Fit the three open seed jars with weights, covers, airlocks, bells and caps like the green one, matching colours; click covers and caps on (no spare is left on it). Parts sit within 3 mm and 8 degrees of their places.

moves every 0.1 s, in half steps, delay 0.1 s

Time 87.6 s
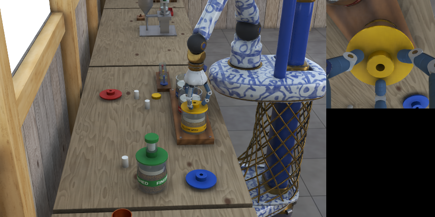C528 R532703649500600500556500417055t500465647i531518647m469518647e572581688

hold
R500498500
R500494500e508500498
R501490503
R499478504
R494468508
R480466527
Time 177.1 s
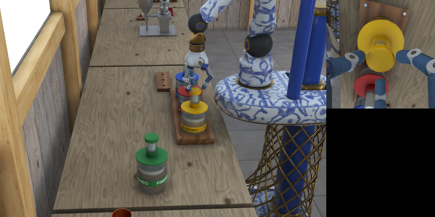C528 R533684649501600500404501527044t500471647i526515646m474515646e594569660

Rt500512500i490494500m510494500
Rt500512500i490494500m510494500
Rt500505500i491495500m509495500
Rt500505500i496498500m505497500
R500502500t500501499m501499499
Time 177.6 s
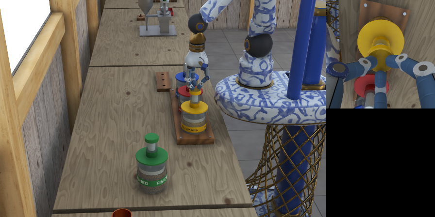C528 R533684649501600500404501527012t500486647i512507647m488507647e594569660

Rt500506498i495498497m505497497
Rt500501500i498499500m502499500
Rt500503499i496498498m504498499
Rt500505497i493496496m507496496
Rt500499501i500500501m499501501
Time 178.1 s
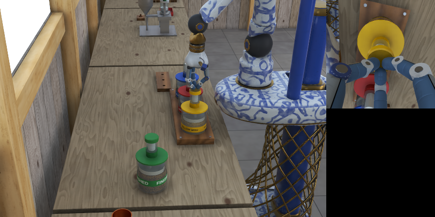C528 R533684649501600500404501527004t500490646i509505645m492505646e594569660

R500502500i502501502
hold
R500502500m499501501
R502506501
R501510503
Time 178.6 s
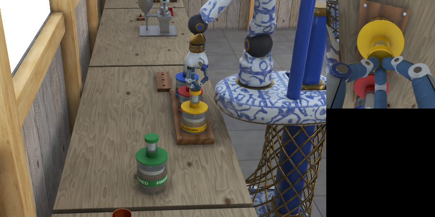C528 R533685649501600500404501527006t500489647i509506646m490506647e593569659

R499514502
R499522502
R500528500
R500530500
R500534500
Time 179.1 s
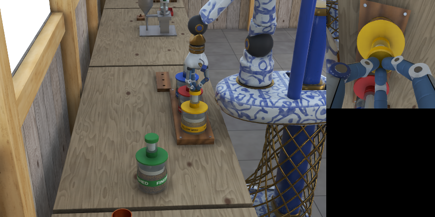C528 R533686649501600500404501528006t500489646i509505646m490506646e592569658

Rt500503499i496498498m504497498
R502532501502500501500t500503499i494496497m506496497
R496502499500500500500t500506497i491495495m509495495
R496500499t500505498
hold
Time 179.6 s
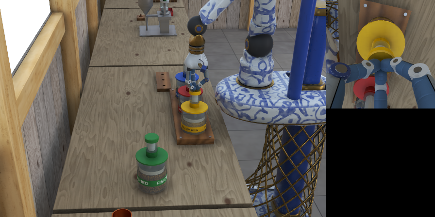C528 R532686648501600500404502527000t500492644i506503644m494504644e592569658

hold
hold
Rm507496496
R500498500i493496496
R500494500
R500492500501500503500t500504498
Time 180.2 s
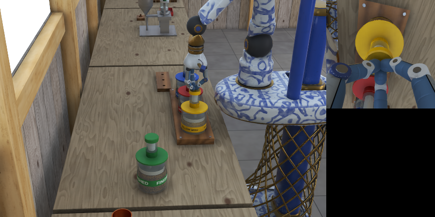C528 R532686649501600500404501528000t500493644i506504644m494504644e592569658

R502494501
Rt500504499i493496497m506496497
Ri494496497
Ri494497497m506497497
R500494500t500501498i496498497m504498497
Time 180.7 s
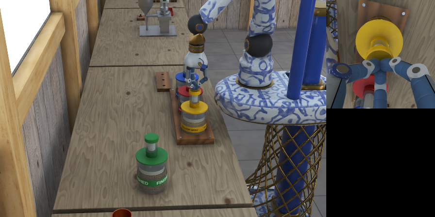C528 R533685649500600500404500528000t500492645i506503644m494503644e593569660

R500482500t500489501i508505501m492505501
R497468512t500479502i522513502m478513502
R493458536t500475502i526515502m474516502
R489456567t500477501i522513502m478513502
R485464598
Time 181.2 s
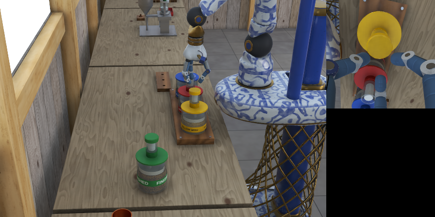C528 R531678654500600500404500527043t500471647i526515646m474515646e596568663

R482476622t500493500
R480488635503500499500m498501500
R484498640
R488506641
R491512640
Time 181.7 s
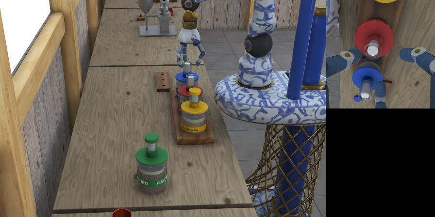C528 R527674687500600499404501527063t500460647i534520647m466520647e595567668

R493518641
R496522641e477508614
R498526638
R501528640
R503534636e505538626
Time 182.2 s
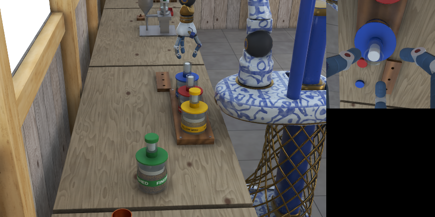C528 R527680727500600499404501527063t500460647i534520647m466520647e587570702

R506540636e511548625
R508544633e513556614
R512548630e516566609
R514554631504502501500e516574602
R514562627e516580595
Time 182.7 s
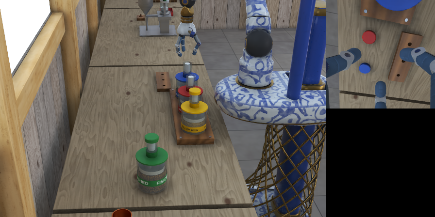C528 R529691759500600499404501527063t500460647i534520647m466520647e590582728

R516570621e516588588
R519580613e518598581
R519590601e516604573
R514594584e512600561
R512592561e503586545
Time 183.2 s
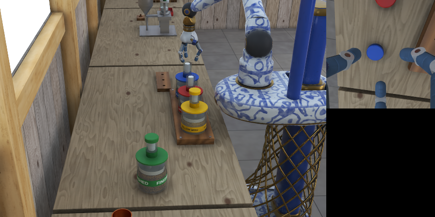C528 R534713788501600499404501527063t500460647i534520647m466520647e594607751

R508580539
R504560519
R500536507
R501516503
hold
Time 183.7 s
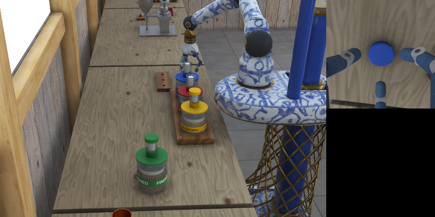C528 R535729795500600500404500527063t500460647i534520647m466520647e594623759

R500498500500500500500
hold
hold
R498518499
R497536498
R497538498
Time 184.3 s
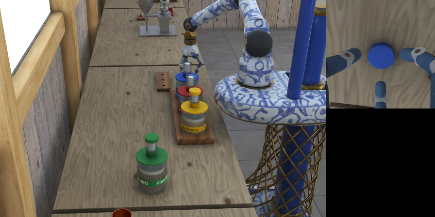C528 R535732795500600500404500527063t500460647i534520647m466520647e594624759

R501532498
R501516498
R500506500
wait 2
R500502500t500503500i497499500m503498500
R499504502t500508500i492496500m508496500
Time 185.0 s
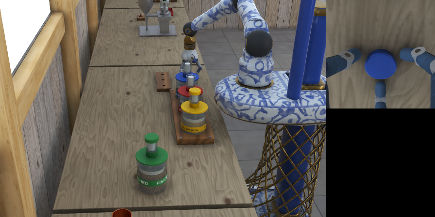C528 R535737795500600500404500527062t500461647i534519647m466520647e592628760

Rt500502499i497498499m503498499
Rt500510497i486492496m512493496
Rt500518494i475486490m522487490
Rt500524491i470483485m529483485
Ri475486488m524486488
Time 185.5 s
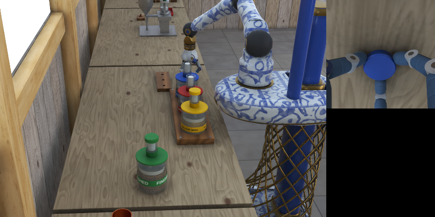C528 R535738795500600500404500527040t500470645i524514644m476513644e592629760

R498498499
R498492499i477487488m522488489
R499484497t500519493
R500470493i477487489m521488490
R500454486
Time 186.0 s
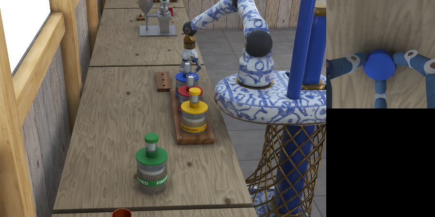C528 R535736794500600500404500527040t500470645i524514645m477514644e592628760

R497436465
R495420442t500517493i479487489m520488490
R493408421t500516494i480487490
R490404407m519489491
R489406397e509410443
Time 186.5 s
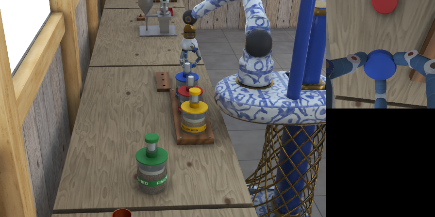C528 R533715780500600501404500527040t500471645i524514645m477514644e596611753

R490408392e506414437
R489408390t500515495i481488491m518489492
R489412390
R489416387t500515494m518490492
R487424386i482488491m517490492
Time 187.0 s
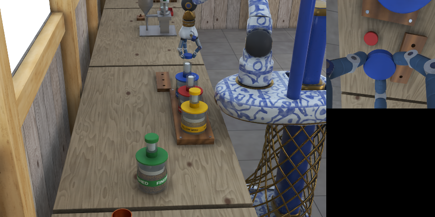C528 R530691751500600502404500527040t500470645i525514645m477513645e598589736

R488442399t500515494
R491458412i482489492m516490493
R494484441
R495504463
R498508482
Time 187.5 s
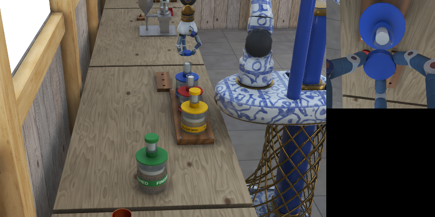C528 R528680729500600501404500528041t500470645i525514645m477514645e597577720

R499502494
hold
hold
R501504491
R505510482
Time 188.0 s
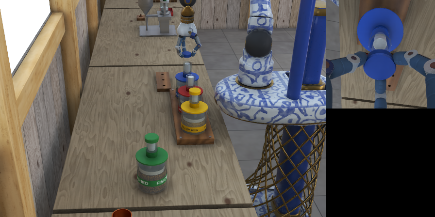C528 R528681727500600500404500528041t500470645i525514645m477514645e597577720

R505516477
R505520482
R502520489
R502518497
R500510500
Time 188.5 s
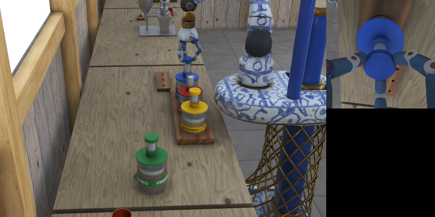C528 R529686723501600500404500528041t500470645i525514645m477514645e596577720

hold
R500500500
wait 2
R500502500
R500506500
R500510500
R500510500i483488492m516491493
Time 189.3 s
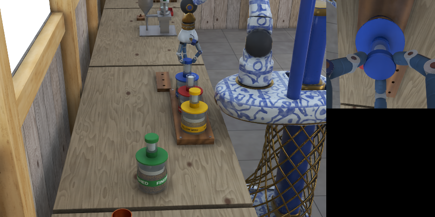C528 R529687723500600500404500527041t500470645i525514645m477514645e595578721

R501506498
R501502498
hold
hold
R499500502t500511496i487491494m512492495
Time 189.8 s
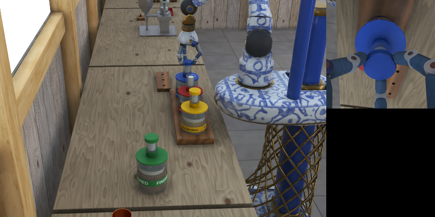C528 R529689723500600500404500528041t500470645i525513645m477514645e594578721

R500502500t500504499i495497499m504497499
R500502500t500499500i501500500m499500500
Rt500499500i501501500m499501500
R500494500t500498500i501501500m499501500
R500488500
R501478498499500502500
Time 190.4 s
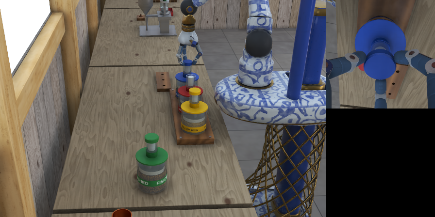C528 R529689723500600500404500527045t500468645i527515645m475515645e594578721

R503474499
R503482499
hold
hold
hold
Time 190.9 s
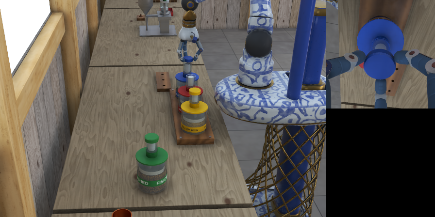C528 R529684723500600500404500527046t500467646i527515645m475515645e597577719

R500506500499500497500
R497514501501500496500
R497512501
hold
hold
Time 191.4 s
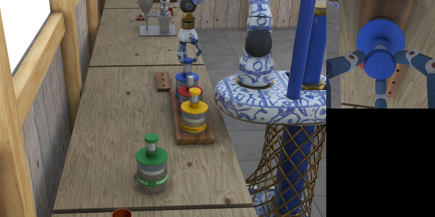C528 R529686723502600500404502528046t500467646i527515645m475515645e595577720

hold
R500504500
R500508500
R500508500
R500508500
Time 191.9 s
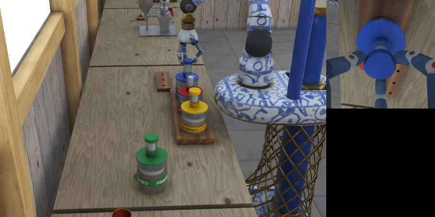C528 R529687723502600500404502527046t500467646i527515645m475515645e594578721

R500506500
hold
hold
hold
R500502500t500498500i503501500m498501500
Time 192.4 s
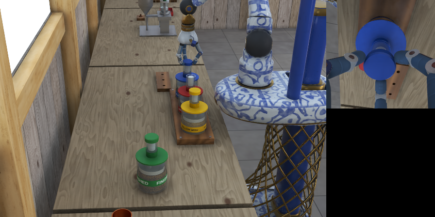C528 R529688723502600500404502527046t500467646i527515645m475515645e594578721

hold
Ri503502500m496502500
Rt500498501i503502501m495502501
Rt500498501i502502501m496502501
Ri502502501m497502501
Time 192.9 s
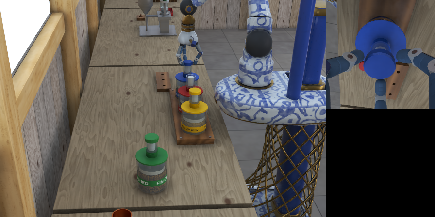C528 R529689723502600500404502527053t500465646i530517646m471517646e593578722

R500494500t500499500
R500488500t500499500i501501500m498501500
R503480499
R503474499501500503500
R501482498
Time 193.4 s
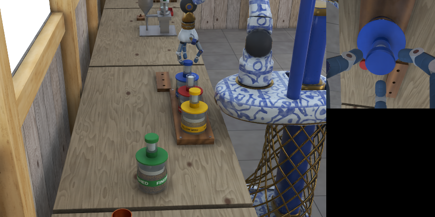C528 R529685723501600500404501527058t500463646i532518646m468519646e596577719

hold
hold
R501500503t500502500i498499500m502499500
R501500503499500502500t500508500i493496500m507496500
Rt500512500i490494500m510494500
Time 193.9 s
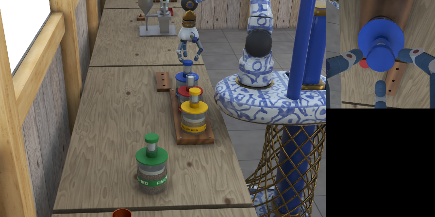C528 R529684723500600500404500527057t500464646i531518646m468518646e596576719

R500502500t500512500i490494500m510494500
Rt500512500i490494500m510494500
Rt500512500i490494500m510494500
Rt500512500i489494500m510494500
Rt500505500i491495500m510495500
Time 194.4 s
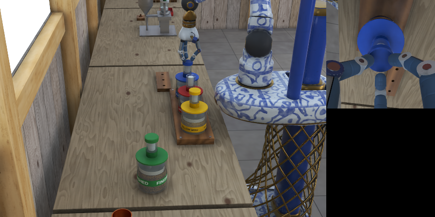C528 R529684723500600500404500527022t500482647i517510647m482510647e597577719

Rt500505500i495497500m505497500
Rt500501499i499499499m501499499
Rt500505498i495497497m504497497
Rt500501500i499499500m502499500
Rt500503499i496498498m504498498
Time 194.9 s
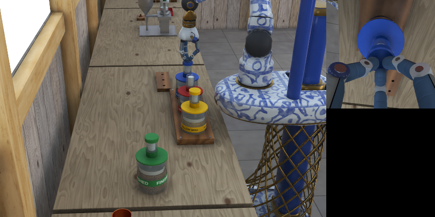C528 R529684723500600500404500527004t500490645i509505645m491505645e597577719

R500502500t500505498i492496496m508496496
Rt500509495i488493493m511494493
Rt500506497i491495495m508495496
Rt500499500i500500501m500500501
R500502500
R500504500t500497502i503502502m497502502
R500506500
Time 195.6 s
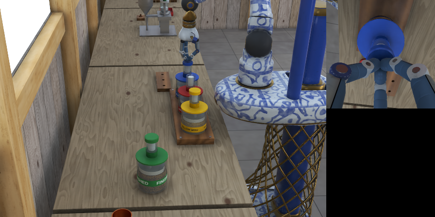C528 R529685723500600500404500527001t500491645i507504645m493504645e597577719

R500508500
R500514500i502501501m499501501
R500520500i502501501
R500526500
R500530500i503501501
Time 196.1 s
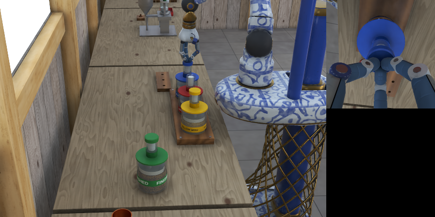C528 R529686723500600500404500527003t500490646i508505646m491505646e596577720

R500534500t500498502i503502502m499501502
Rt500500501i499499500m501499500
Rt500503499i495497498m506496498
Rt500506497i491494495m510494495
Rt500506497i491494495m510494495
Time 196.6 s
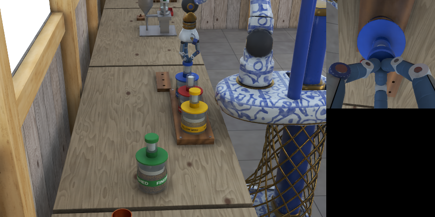C528 R530686723500600500404500527000t500492644i506504644m494504644e595577720

Rt500507497i490493494m510493494
R497520501t500509497i488493493m512493493
R497510501t500511496i486492491m514492491
R497500501i485492491
R497490501i486492491
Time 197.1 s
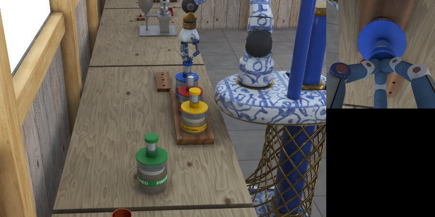C528 R530686723500600500404500527000t500493643i506503643m494503644e596577720

R500490500t500508496i488493493m511493493
R503494499t500496503i504502503m496502503
hold
hold
R499490502t500496501i504502501m496502501
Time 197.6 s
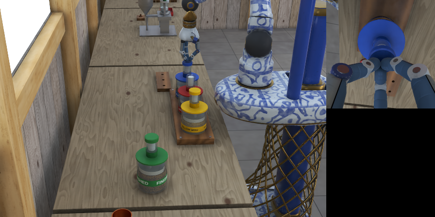C528 R530685723500600500404500527004t500490647i509505646m491505646e597576719

R501480506t500491500i508505500m492505500
R506472528t500486500i512507500m488507500
R511470553t500483500i515509500m485509500
R515486582t500482499i517509500m484509500
R516510602t500484499i515509500m485509500
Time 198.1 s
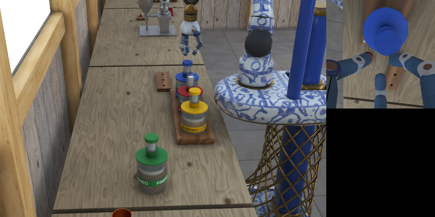C528 R532679734499600500404500527040t500471647i524514647m476514646e602578721

R517544605t500489500
R519574599
R515598579
R510614562503500499500
R507624543i501500500
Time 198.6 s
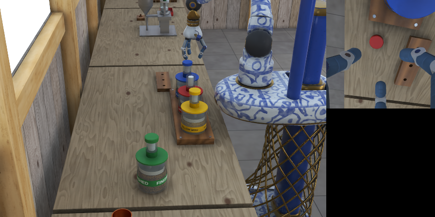C528 R536696756500600499404500527062t500460647i534520647m466520646e602588735

R505626529
R502608516
R502590508
R502568501e489548531
R500548500e496540524
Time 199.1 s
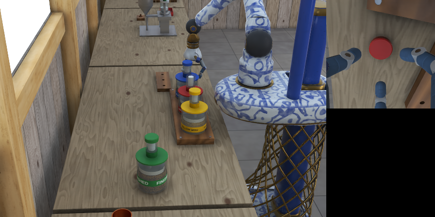C528 R537725762500600499404500527063t500460647i534520647m466520646e595605750

R500526500e499520512
hold
hold
R500500500
R500502500
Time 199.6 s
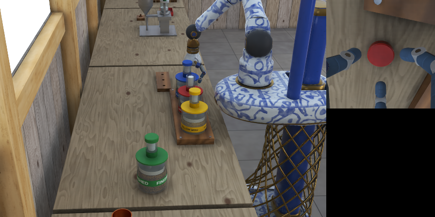C528 R537730762500600500404500527063t500460647i534520647m466520646e595610753

R501516498e502518508
R501530496e505534518
R499534497e502530516
R501530498e493524510
R501518498e494514506
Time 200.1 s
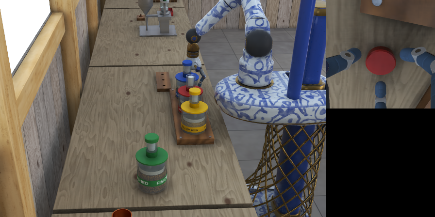C528 R537736761500600500404500527063t500460647i534520647m466520646e595615756

R500504500e499504502
Re496500499
hold
hold
R500502500t500503500i498499500m502499500
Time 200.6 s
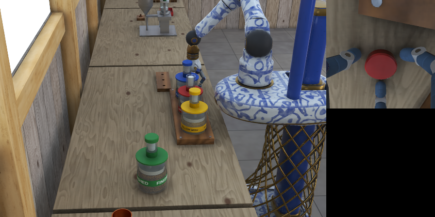C528 R537737761500600500404500527063t500460647i534519646m466520646e595617756

R499504502t500509500i493496500m507496500
R499504502501500498500t500505499i495497499m505497499
Rt500514496i483490495m516490495
Rt500522492i472484488m526485488
Rt500524491i471484486m528484486
Rm525487488
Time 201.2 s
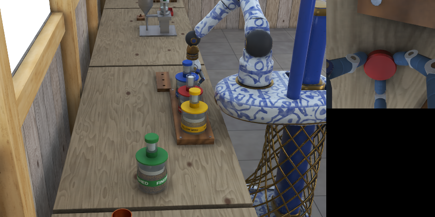C528 R537738761501600500404500527040t500470645i524514644m476513644e594617756

R498498499i476486488m523488489
R498494499t500519493i478486489m522488490
R500484500t500518493i479486490m521488490
R501468498t500517494i480486491m520489491
R499452497t500516494i481487491m519490491
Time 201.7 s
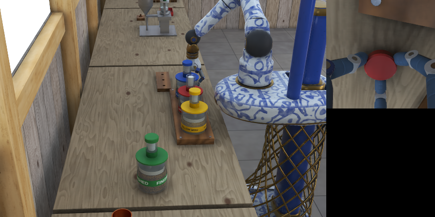C528 R537735761501600500404500527040t500471645i525515645m476514645e594616756

R498432496t500515494i481487491m518490492
R496414492i482488492m517490493
R492396483t500514495m516491493
R487382472i483489492
R482380459m515491493
